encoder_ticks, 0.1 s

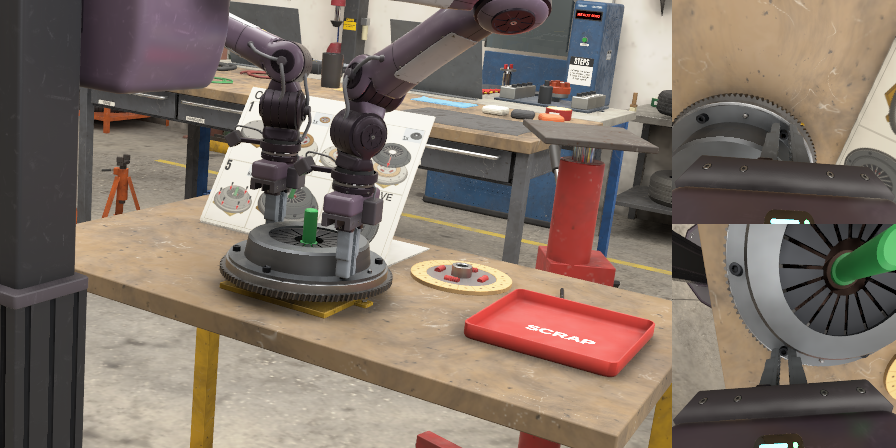R joints 88 48 -124 116 -58 -16 -124, 355 -203 873, 0 0 -100, 99 14 0, 10. L joints 80 10 -108 78 -69 -6 76, 466 11 872, 0 1 -100, 99 14 0, 12. Torso joints 823. Base. Camera -870 -909 1296, 83 50 -24, 53 -84 9
3049,2597,642,3368,1385,1865,633,10,2953,2158,819,2930,1267,1975,2915,12,823,0,0,2048

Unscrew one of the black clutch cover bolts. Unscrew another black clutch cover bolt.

3049,2595,641,3365,1386,1868,610,21,2952,2159,822,2928,1269,1977,2935,27,823,0,0,2048
